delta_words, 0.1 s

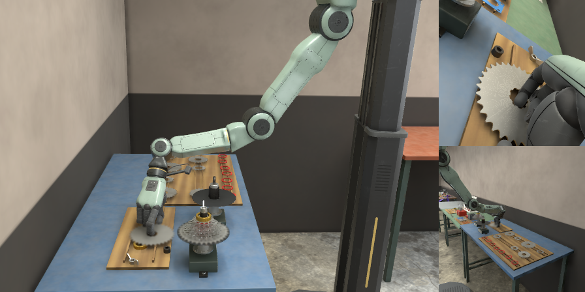R -191 663 1201, -2 100 -4, -17 -4 -98, 34, tips 21 19 134, 20 93 136, 8 52 90, -14 48 80. Base. Camera 678, 1 30 95, 100 -2 0

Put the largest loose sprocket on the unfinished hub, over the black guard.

R down 2 near 1 close 2t501502496i501498496m500500500r500500500 B500500500
